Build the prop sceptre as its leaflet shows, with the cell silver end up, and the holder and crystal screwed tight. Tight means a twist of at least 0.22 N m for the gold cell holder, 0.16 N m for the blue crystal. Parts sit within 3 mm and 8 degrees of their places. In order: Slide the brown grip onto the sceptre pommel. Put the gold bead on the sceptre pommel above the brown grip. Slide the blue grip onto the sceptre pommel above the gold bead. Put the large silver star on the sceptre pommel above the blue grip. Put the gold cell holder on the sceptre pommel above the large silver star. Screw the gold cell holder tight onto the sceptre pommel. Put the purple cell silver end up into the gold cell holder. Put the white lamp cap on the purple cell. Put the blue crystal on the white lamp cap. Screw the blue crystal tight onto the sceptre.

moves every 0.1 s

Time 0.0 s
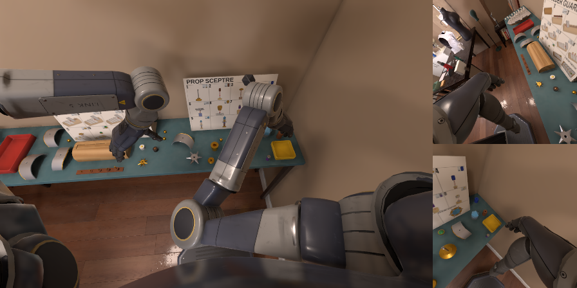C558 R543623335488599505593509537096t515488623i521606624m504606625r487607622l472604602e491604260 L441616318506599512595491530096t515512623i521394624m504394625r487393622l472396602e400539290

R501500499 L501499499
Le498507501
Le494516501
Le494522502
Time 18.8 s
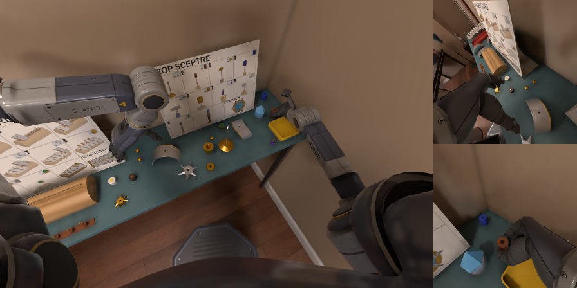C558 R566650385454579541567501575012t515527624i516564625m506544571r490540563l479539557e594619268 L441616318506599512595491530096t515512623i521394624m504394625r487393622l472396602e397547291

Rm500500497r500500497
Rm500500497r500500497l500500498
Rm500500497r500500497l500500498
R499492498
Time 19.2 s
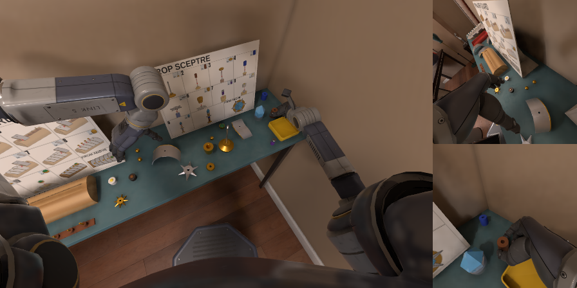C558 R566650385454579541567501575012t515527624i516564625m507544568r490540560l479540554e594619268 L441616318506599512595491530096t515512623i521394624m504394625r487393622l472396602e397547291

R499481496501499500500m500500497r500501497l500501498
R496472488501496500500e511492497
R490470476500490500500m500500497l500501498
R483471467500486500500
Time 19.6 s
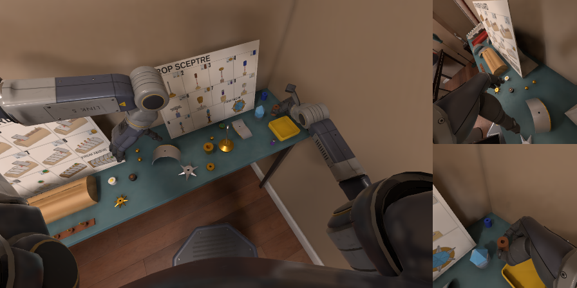C558 R564640380451579538561500579012t515527624i516564625m507544564r490541557l478541552e598616265 L441616318506599512595491530096t515512623i521394624m504394625r487393622l472396602e397547290

R479473464500484500500m500501498r499501499l500501499
R473475465499483500500e514490487
R466477469499484500500e512489495
R460479475500485500500r500502499e508492503
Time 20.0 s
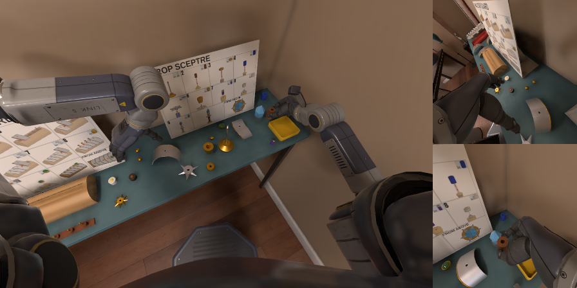C558 R553630365444579525541500591012t515527624i516564625m507545562r490542556l478542551e603613259 L441616318506599512595491530096t515512623i521394624m504394625r487393622l472396602e397547291

R456481479500486500500e504494510
R455482481500487500500e502494516
R456480481500488500500e501494519
R459478479500489500500e500493520
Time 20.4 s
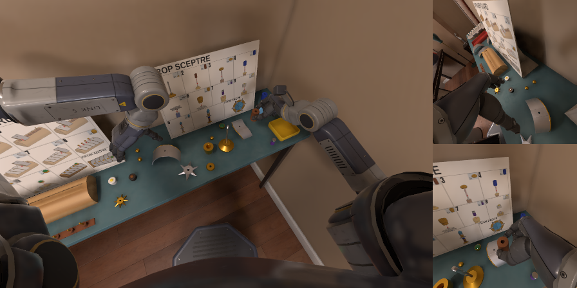C558 R534621356441579514523500597012t515527624i516564625m507545562r490543556l478542551e604611265 L441616318506599512595491530096t515512623i521394624m504394625r487393622l472396602e397547291

R464475478500491501500e500492520
R472476479500494501500
R480480483500496500500
R489487488
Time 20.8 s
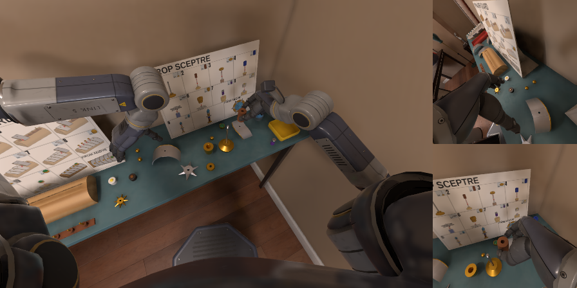C558 R521612347439579508513500599012t515527624i516564625m507545562r490543556l478542551e604608272 L441616318506599512595491530096t515512623i521394624m504394625r487393622l472396602e397547291

R496494494500499500500
hold
hold
hold
hold
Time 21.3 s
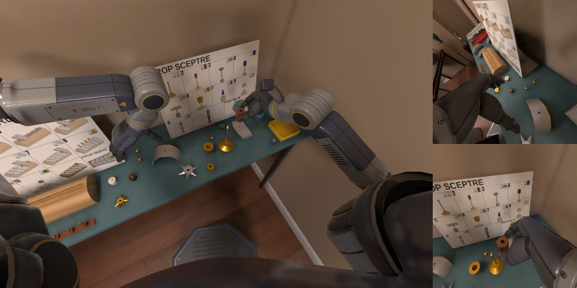C558 R520610346439579508512500599012t515527624i516564625m507545562r490543556l478542551e604607273 L441616318506599512595491530096t515512623i521394624m504394625r487393622l472396602e397547291

R488502497
R478505495
R477507494e490505512
R482508495e492504507
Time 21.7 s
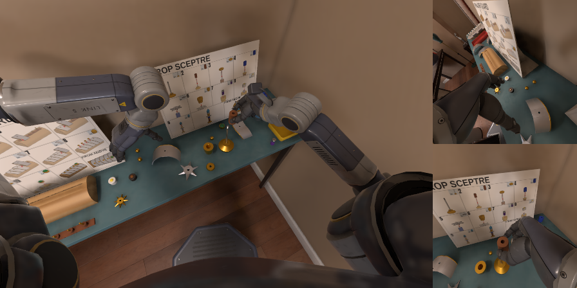C558 R513612344439579508512500599012t515527624i516564625m507545562r490543556l478542551e601609277 L441616318506599512595491530096t515512623i521394624m504394625r487393622l472396602e397547291

R489509496e494505501
R497508498
R500508499
R500507499
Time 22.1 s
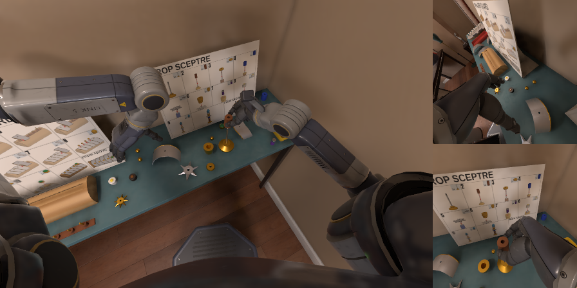C558 R510617344439579508512500599012t515527624i516564625m507545562r490543556l478542551e599611276 L441616318506599512595491530096t515512623i521394624m504394625r487393622l472396602e397547291

R500504499
hold
Rt502515496
hold
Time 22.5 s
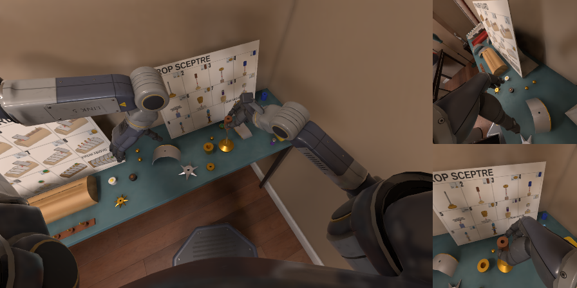C558 R510618344439579508512500599012t515527624i516564625m507545562r490543556l478542551e599612275 L441616318506599512595491530096t515512623i521394624m504394625r487393622l472396602e397547291

R500501499
R500510499
R500521499
R500527498
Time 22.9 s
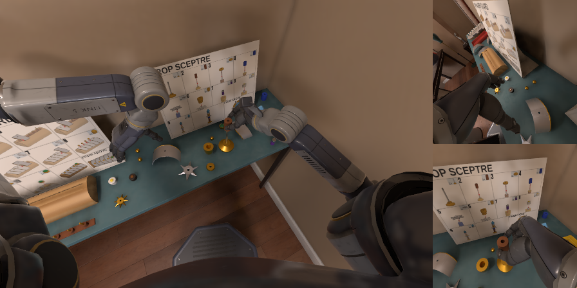C558 R510622344439579508512500599012t516527624i516564625m507545562r490543556l478542551e598614272 L441616318506599512595491530096t515512623i521394624m504394625r487393622l472396602e397547291

R500529499e497510483
R499529499t501512497i501490497e498508486
R499529499t501508499i500494499
R500527499t501506499i500495499m500500501r500500501
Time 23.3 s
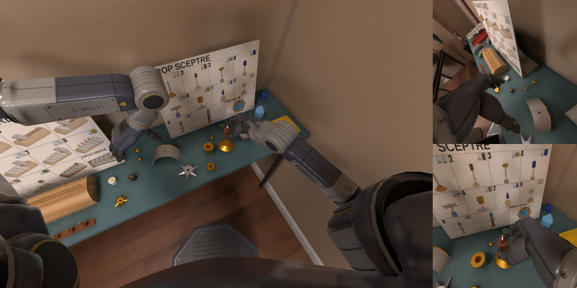C558 R510635344439579508512500599013t516527624i515565625m507545562r490543556l478542551e596618265 L441616318506599512595491530096t515512623i521394624m504394625r487393622l472396602e397547291

R500524499m500500502l501500501
R500518499r500499502
R500512499
hold
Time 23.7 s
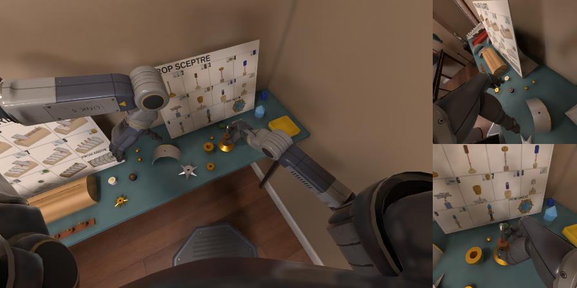C558 R510644344439579508512500599013t516527624i515565625m507545564r490542558l479542552e595620261 L441616318506599512595491530096t515512623i521394624m504394625r487393622l472396602e397547291

R500501499
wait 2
Rt500503499i501497499
Rt500499500i500499500
R501499499500501500500t500499500i500501500
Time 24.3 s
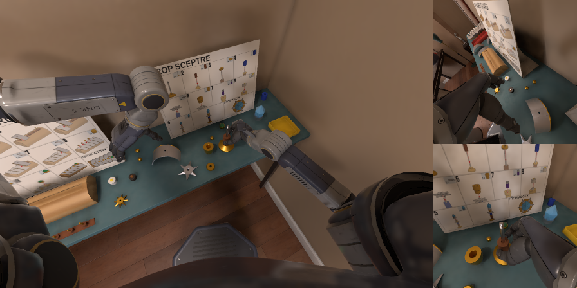C558 R510644344439579508512500599014t516526624i515566625m507545564r490542558l479542552e595620261 L441616318506599512595491530096t515512623i521394624m504394625r487393622l472396602e397547291

R503497498t500498500i500503500
R511492497t500497500i500504500
R519486496t500492500i500508500m500500502r500500502l500499501
R525483490t500488500i500512500m500499505l500498503
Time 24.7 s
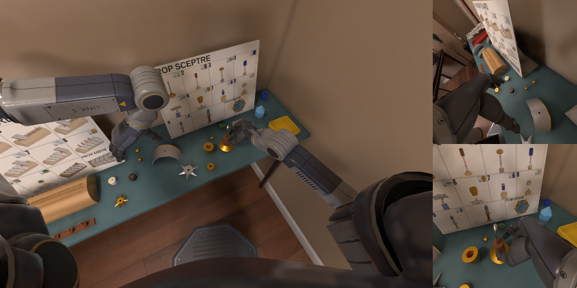C558 R515641343439579508513500599020t516522624i515571625m507545565r490542558l479541552e599618259 L441616318506599512595491530096t515512623i521394624m504394625r487393622l472396602e397547291

R525486482500499501500t499490500m500499507r500497504l500499502e524480481
R510498469m500499506r500498504l501498503e514489470
R492510458500499501500m500500504r500498504l500499505e504496467
R476512458500498502500m500500503r500500502e502497481
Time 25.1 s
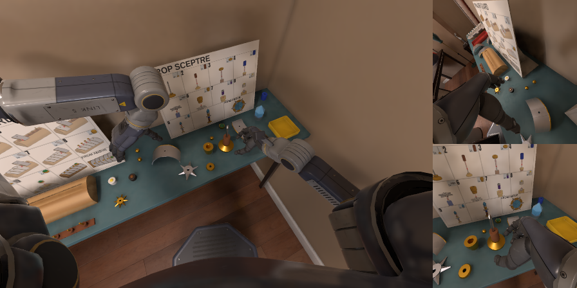C558 R519640331438578508512500599034t515513624i515580625m507544572r490540563l479539556e604613247 L441616318506599512595491530096t515512623i521394624m504394625r487393622l472396602e397547291

R469511464500497503500r500500502e503497499
R472508472500498503500e501499504
R480505479500499502500r500500502e499501503
R490502488e499501502
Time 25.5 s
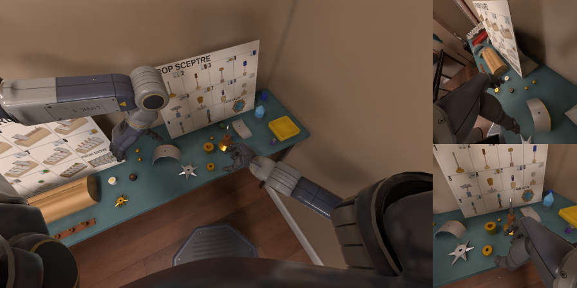C558 R508644318435576507510500600035t515512624i515580625m507544574r490540565l478539559e605613246 L441616318506599512595491530096t515512623i521394624m504394625r487393622l472396602e397547291

R497501495t500501500
hold
hold
hold
hold
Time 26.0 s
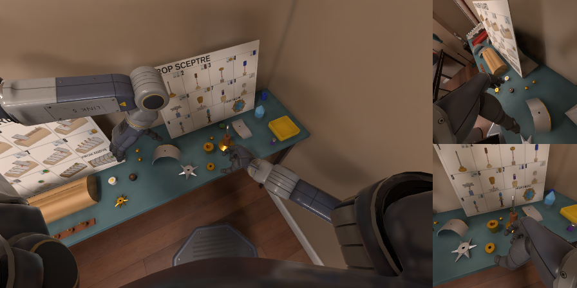C558 R507644317435575506510500600034t515513624i515580625m507544574r490540566l478539559e605613246 L441616318506599512595491530096t515512623i521394624m504394625r487393622l472396602e397547291

R489505500e495505512
R478511502e490511523
R474514502e485514523
R476515502e482516513
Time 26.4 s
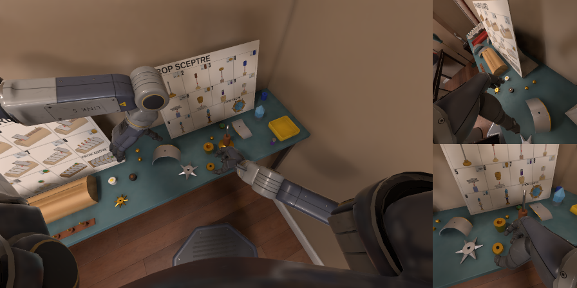C558 R498649318435576506510500600034t515513624i515580625m507544574r490540566l478539559e601617253 L441616318506599512595491530096t515512623i521394624m504394625r487393622l472396602e397547291

R484515501
R492514500
R497509499
hold
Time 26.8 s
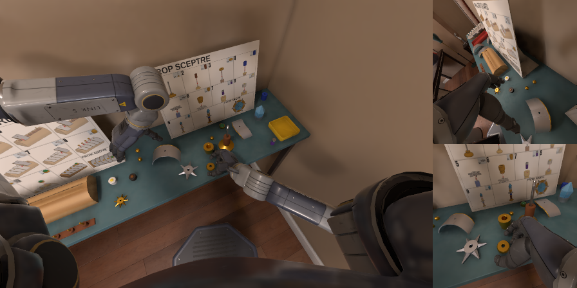C558 R495654319435576506510500600034t515513624i515580625m507544574r490540566l478539559e596620254 L441616318506599512595491530096t515512623i521394624m504394625r487393622l472396602e397547291

hold
hold
R500500499
R500502499
R500503499
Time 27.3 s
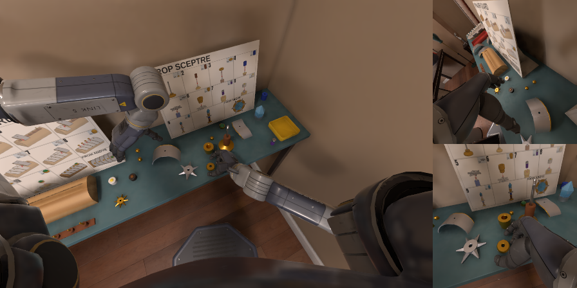C558 R495655319435576506510500600034t515513624i515580625m507544574r490540566l478539559e596620254 L441616318506599512595491530096t515512623i521394624m504394625r487393622l472396602e397547291

R500503499
R500503499
R500503499e502498504
R501503499e503498506
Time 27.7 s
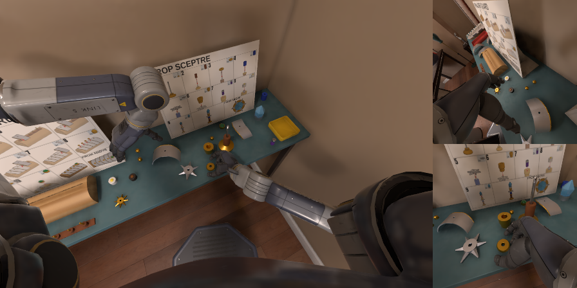C558 R495656319434575506510500600034t516513624i515581625m507544574r490540566l478539559e596620254 L441616318506599512595491530096t515512623i521394624m504394625r487393622l472396602e397547291

hold
R500500499500500500500
hold
Rt498499500
hold
Ri499500500
hold
R500500500t499503500i500497500
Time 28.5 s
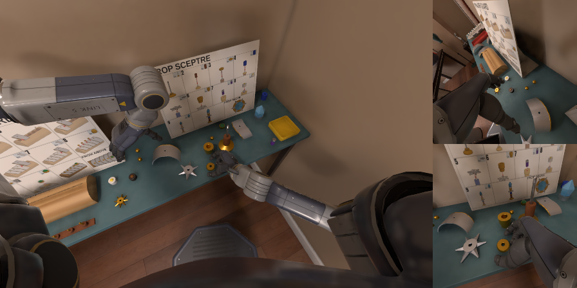C558 R495655319434575506510500600034t515513624i515581625m507544574r490540566l478539559e597620255 L441616318506599512595491530096t515512623i521394624m504394625r487393622l472396602e397547291

Rt499505500i500495500
Ri500495500
Rt500505500i500495500
Rt499504500i500495500
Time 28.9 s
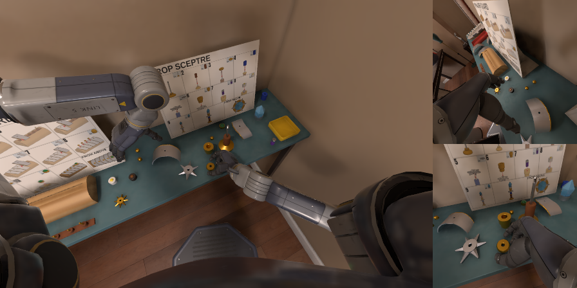C558 R495655319434575506510500600027t516518625i515575625m507544574r490540566l478539559e597620255 L441616318506599512595491530096t515512623i521394624m504394625r487393622l472396602e397547291

Rt499504500i500495500
Rt499504500i500495500
Rt499505500i500495500
Rt499505500i500494500
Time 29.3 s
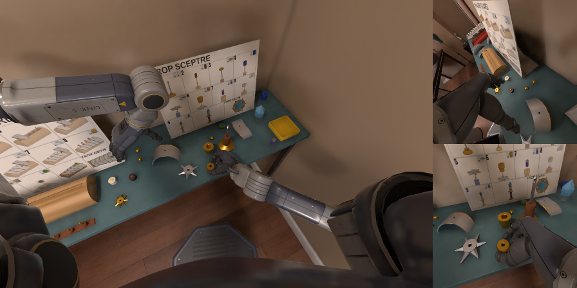C558 R495655319434575506510500600020t516522625i515570626m507544574r490540566l478539559e597620255 L441616318506599512595491530096t515512623i521394624m504394625r487393622l472396602e397547291

Rt499506500i500494500
Rt499502499i500498499
Rt499506498i500494498m500500499r500501499
Rt500510497i501490497m500500497r500500497l501501498
Rt500511498i501490498
